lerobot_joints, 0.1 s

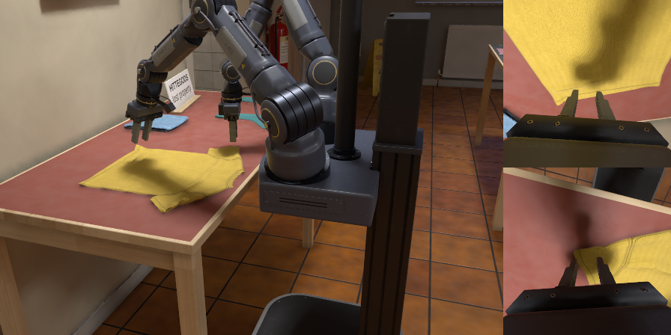R joints -3 31 -5 123 -37 30 15, 371 -212 852, 0 0 -100, -29 96 0, 36. L joints -40 65 -28 71 0 39 10, 612 -25 886, 31 0 -95, 26 96 8, 33. Torso joints 521. Base. Camera -196 1183 1364, 31 -87 -38, -94 -33 -2
{"right_j1.pos": -2.7, "right_j2.pos": 31.3, "right_j3.pos": -4.9, "right_j4.pos": 123.4, "right_j5.pos": -37.0, "right_j6.pos": 29.9, "right_j7.pos": 14.8, "right_grip.pos": 32, "left_j1.pos": -40.1, "left_j2.pos": 65.3, "left_j3.pos": -28.4, "left_j4.pos": 70.8, "left_j5.pos": -0.1, "left_j6.pos": 39.2, "left_j7.pos": 9.9, "left_grip.pos": 30, "t1.pos": 521.4, "forward.pos": 0.0, "left.pos": 0.0, "turn_left.pos": 0.0}

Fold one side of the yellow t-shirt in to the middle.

{"right_j1.pos": -4.5, "right_j2.pos": 31.5, "right_j3.pos": -6.5, "right_j4.pos": 123.4, "right_j5.pos": -35.3, "right_j6.pos": 29.6, "right_j7.pos": 20.5, "right_grip.pos": 32, "left_j1.pos": -40.6, "left_j2.pos": 72.0, "left_j3.pos": -29.5, "left_j4.pos": 61.9, "left_j5.pos": 2.4, "left_j6.pos": 40.8, "left_j7.pos": 17.8, "left_grip.pos": 32, "t1.pos": 521.4, "forward.pos": 0.0, "left.pos": 0.0, "turn_left.pos": 0.0}
